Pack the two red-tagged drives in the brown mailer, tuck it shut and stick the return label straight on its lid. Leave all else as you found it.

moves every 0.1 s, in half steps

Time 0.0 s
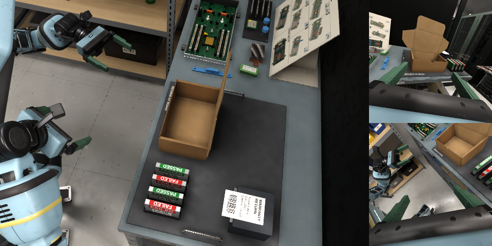C558 R438675353527573563578521442110e443682261 L459696430583506444445498417110e360741489

hold
B501501499
B503505495
B505511489
B508516483
B511520479
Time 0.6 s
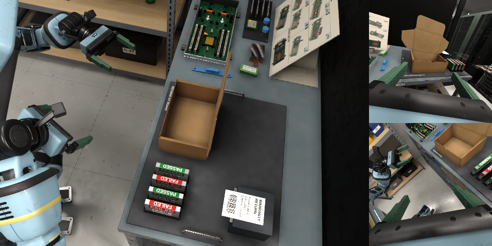C558 R439675355529572562577521439110e441682262 L463696431581506442442498419110e365741493

B514524475
B515528471
B517531468
B518533465
B519534464
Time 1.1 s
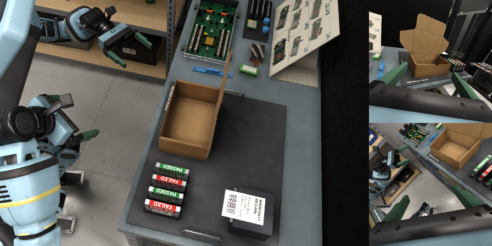C558 R444675361536573559569521431110e435682268 L476696434574506433433498426110e387741506

B520535463
B520535463
B519535463
B518533465
B517531468
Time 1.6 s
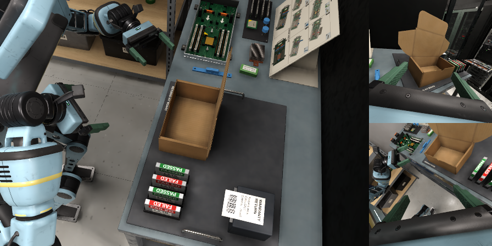C558 R451675367544573553559521422110e429682277 L493696435564506423423498436110e415741519

B516528471
B513524475
B511520479
B508515483
B506510488
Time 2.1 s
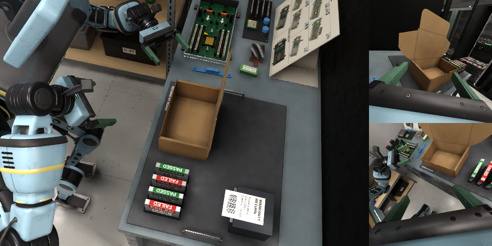C558 R457675371549573549551521417110e426682283 L505696434557506418418498443110e434741525

B503506494
hold
hold
hold
hold
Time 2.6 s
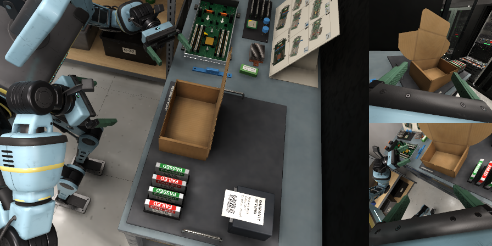C558 R457675371549573548551521416110e426682283 L506696434556506417417498444110e436741526

hold
hold
hold
R539504476496516497460 L521494503514506497460
R576512451493532495460 L544486507530510492460
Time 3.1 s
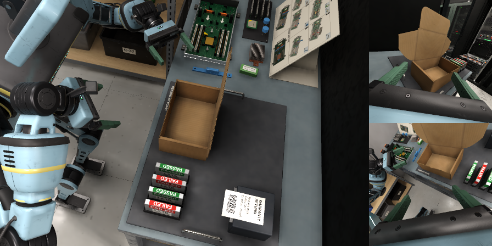C558 R463676367554573542544519412097e426682283 L509695435554511416416503446103e439738527

R582526444491536495460 L550482511536510491460
R568536444490536494460 L546482511534510492460
R558542445490536494460 L544482512534512492500
R554544447490538494465 L546482513534512492500
R550548448490538494500 L548482512534512492500
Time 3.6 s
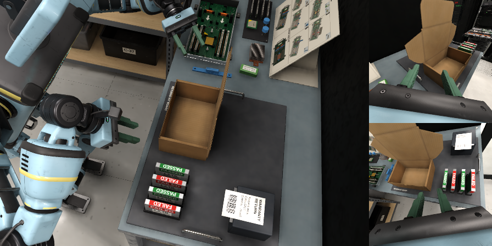C558 R480686352567572515512509401027e423686282 L522690437547535419412526461056e457719531

R544552449490538494500 L548482512534512492500
R537558448490536494500 L546482513534510492500
R531566449490534494500 L546482513534510492500
R526580454490530494500 L549480514534512492500
R521588465493524495500e483540497 L546482513534510492500
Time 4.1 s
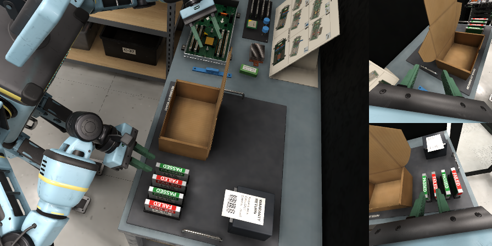C558 R490706339571569486481501402026e421695281 L535685441541556428411542482056e472706524

R506568481496514497500 L533486508523506493500
R495536494 L519490506513504496500
R494514501 L509496505
L503500501502500499500
hold
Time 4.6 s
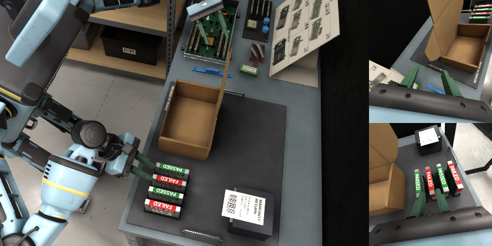C558 R489713337571568483476500403026e418699281 L539683442541562433412546489056e476701520

hold
hold
R525522492
R550544484
R553548485
R544538490500498500500
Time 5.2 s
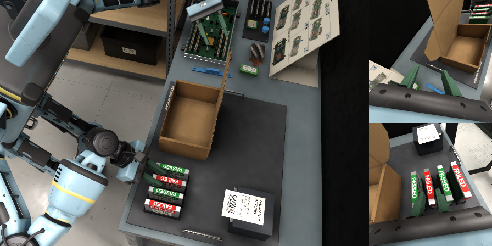C558 R496719335571568483476500403026e418703282 L539683442541561433412546488056e476701520

R524522495
R506506499
hold
hold
R500500500500500500473
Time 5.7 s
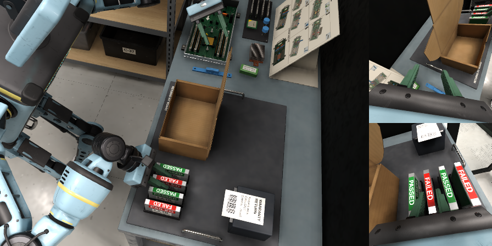C558 R501723334571568483477500403026e418704282 L539683442541561433412546488056e476701520

hold
hold
hold
R500494500
R500456500
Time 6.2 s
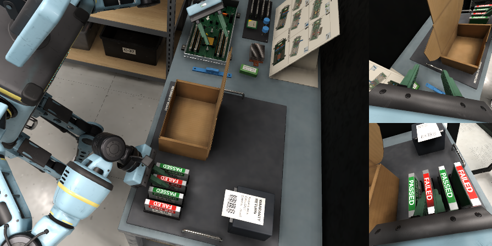C558 R501723334571568483477500403015e418704282 L539683442541561433412546488056e476701520

R500414500e520458499
R501396502e525448501
R502398508e534450510
R511416535e551460526
R520438564e571468550
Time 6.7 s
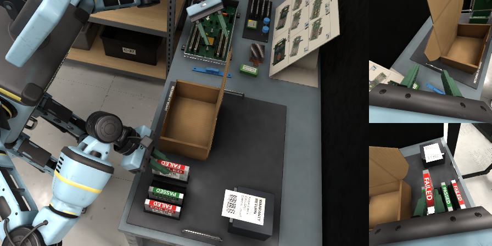C558 R502699337571569484477500403015e427692285 L539683442541562433412546489056e476701520

R526466585e573466558 L501500502
R527490596e568462560
R528496598501500497500e560452562
R528500598e555458567
R528498598e551456573
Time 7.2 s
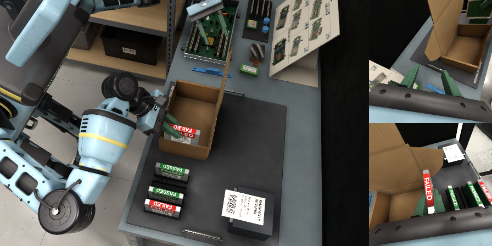C558 R509694360571568483477500403015e446681303 L539683442541562433412546488056e476701520

R526500599e548466579
R526496599e544480585
R528500598e539490588
R527508596e533494589
R523518591
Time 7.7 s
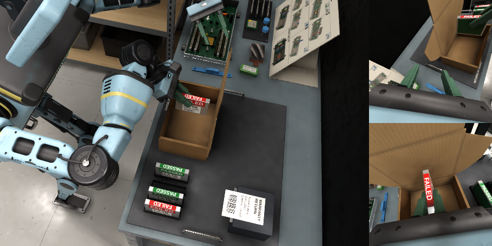C558 R517695387571568483477500403015e458675326 L539683442541561433412546488056e476701520

R515520566
R509516536
R504508512
hold
hold
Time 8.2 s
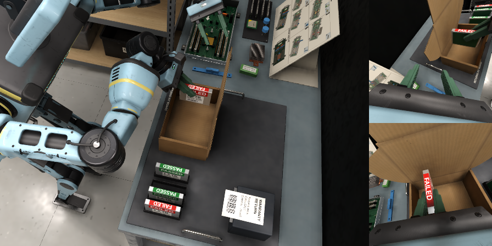C558 R520699399571568484477500403015e460677336 L539683442541561433412546489056e476701520

hold
hold
R498540501
R498582501
R498600501
R498590501
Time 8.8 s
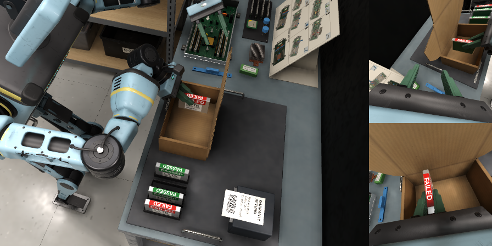C558 R520713399571568484477500403015e460685335 L539683442541561433412546488056e476701520

R498564501
R498534501
R498512501
hold
hold
R500502500500500500512
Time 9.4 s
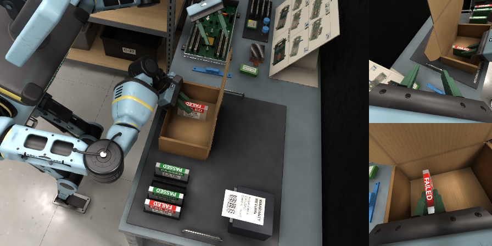C558 R520722400571568484477500403015e459690335 L539683442541561433412546488056e476701520

R500500500
R500498500
R497488499
R487454502e503454496
R478418500e503424496
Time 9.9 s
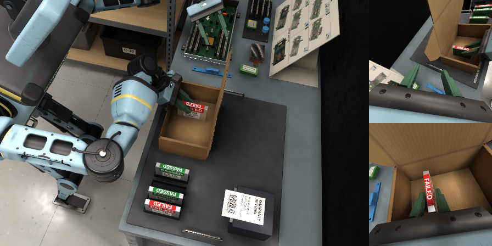C558 R519718400571568484477500403027e460686334 L539684442541561433412546488056e476701520

R468412480e496434478
R462430454
R463460425
R466484408
R465498401
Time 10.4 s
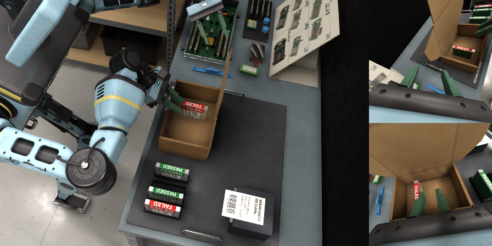C558 R509703385572568484477501403027e455676319 L539683442541561433412546488056e476701520

R465502401
R467502401e444502409
R467500401e435500409
R465498401e428506413
R465500401e420506419
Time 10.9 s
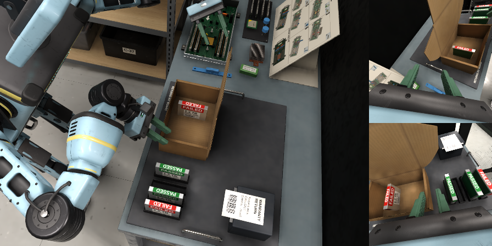C558 R499702358572568484477501403027e438678294 L539683442541561433412546488056e476702520

R466502403e411502423
R467502402
R467508402
R470514403
R476532407
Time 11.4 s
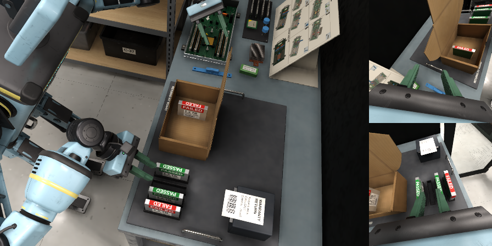C558 R489704331572568484477501403027e410680275 L539684442541561433412546488056e476701520

R484548417
R487540446
R486524476
R492510493498500501500
R497504499
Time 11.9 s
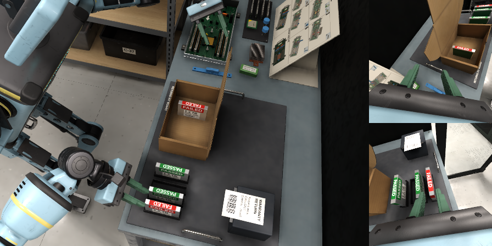C558 R485713318571568484478500403027e395684270 L539683442541561433412546488056e476701520

hold
hold
hold
R526522494
R547546488
R552550488
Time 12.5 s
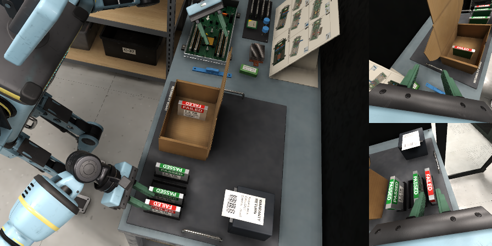C558 R490718317571568483477500403027e397686271 L539683442541561433412546488056e476701520

R542540490
R522522496
hold
R500500500
hold
R500500500500500500473
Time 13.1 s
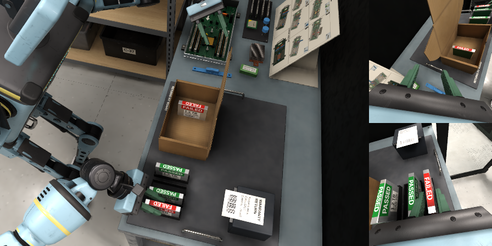C558 R496723315571568483477500403027e401689272 L539683442541561433412546488056e476701520

hold
hold
hold
R500492500
R500454500
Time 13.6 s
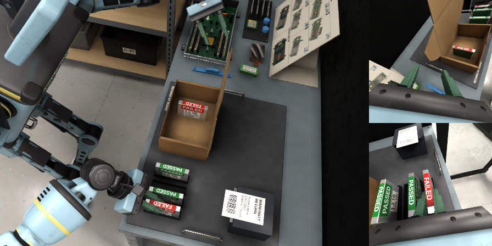C558 R496723315571568483477500403015e401688272 L539683442541561433412546488056e476701520

R501412502
R500394504
R503396510e523456506
R511416537
R520442568
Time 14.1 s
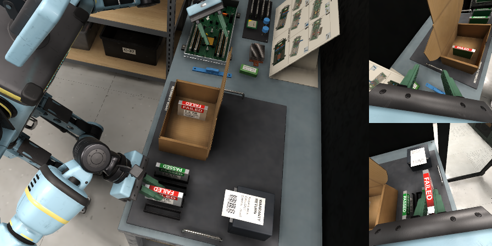C558 R497700317571568483477500403015e407679274 L539684442541562433412546488056e476701520

R528470589
R530490597
R529498599e589486559
R528498602e586486567
R528498602e579486570
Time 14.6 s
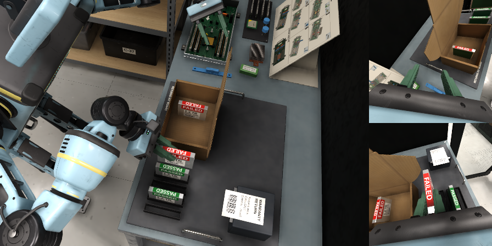C558 R504694342571568483477500403015e432675288 L539683442541562433412546488056e476701520

R528500602
R528500602
R527502600
R526506599501500497500
R525516592e545496583
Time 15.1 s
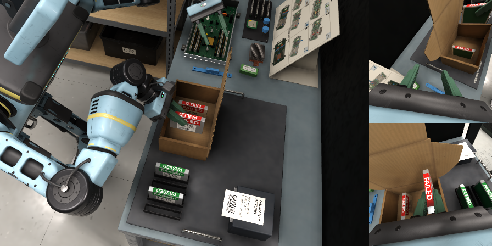C558 R513695373571568483477500403015e451674311 L539683442541562433412546488056e476701520

R517520567
R507514537
R502506513
hold
R500500500
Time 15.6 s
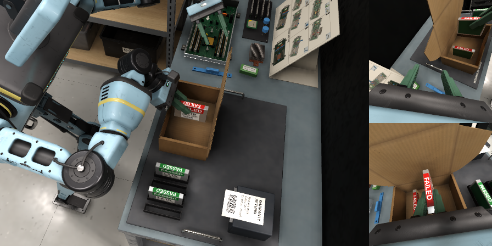C558 R516699383571568483477500403015e455674319 L539683442541561433412546488056e476701520

hold
hold
hold
R498540501
R499582503
R499600503
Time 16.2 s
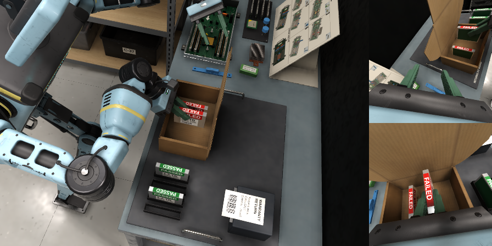C558 R516710383571568483477500403015e455679319 L539683442541561433412546488056e476701520

R498590501
R498564501
R498534501
R498512501
hold
hold
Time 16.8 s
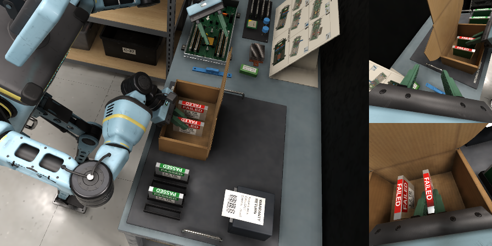C558 R516722384572568483477500403015e455688319 L539683442541561433412546488056e476701520

R500500500500500500540
R498492501500500500540
R488454504500500500540e503470501
R477414503500498500540e502448499
R474398493503492496540e490448476
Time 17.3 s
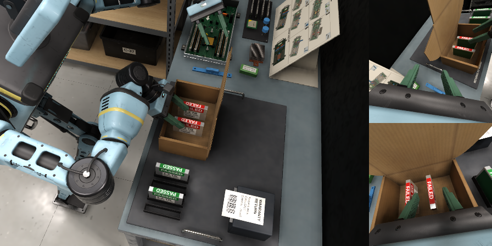C558 R512710384572568485479501402066e455682318 L539683442541561433412546488056e476701520

R476402478505484493540e477458453
R482418464507476488537e461470430
R487432455508470485500e447486415
R490440452509468487500
R490444453511468486500
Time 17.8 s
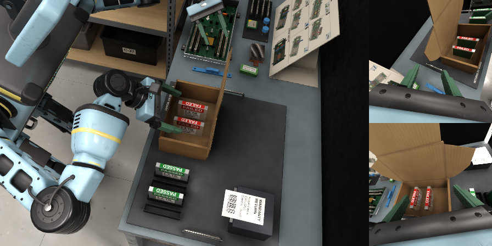C558 R508689373580559509505509401110e443675299 L539683442541561433412546488056e476701520

R493448454510466484500
R497452457509466487500
R503458461509468487500
R508462462511468486500
R512466465511466486500
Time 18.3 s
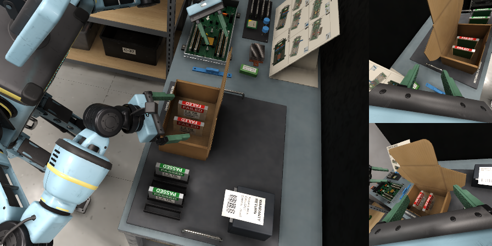C558 R508678363581546537534515407110e424679282 L539683442541561433412546488056e476701520

R515470468510466484500
R519474471510468484500
R522476472510468484500
R523478473510466484500
R523478473510466484500
